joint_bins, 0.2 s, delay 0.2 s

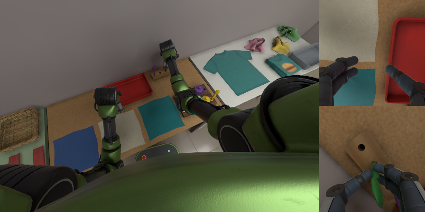R joints -1 34 69 -17 -66 -155, 733 -236 83, 0 0 -100, -92 38 0, 2, tips 0 -8 145, 12 11 146, -12 12 146. L joints -17 -3 134 -14 -93 -164, 444 140 152, 0 0 -100, 100 9 0, 50, tips 0 34 146, 12 -33 146, -12 -33 146. Torso joints 612. Base. Camera 93 -15 795, 40 -10 -91, -25 -97 0

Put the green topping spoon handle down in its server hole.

128 129 134 129 121 125 0 128 128 128 128 128 128 128 128 128 128 128 128 128 128 128 101 128 128 128 128 128 128 128 128 128 128 128 128 128
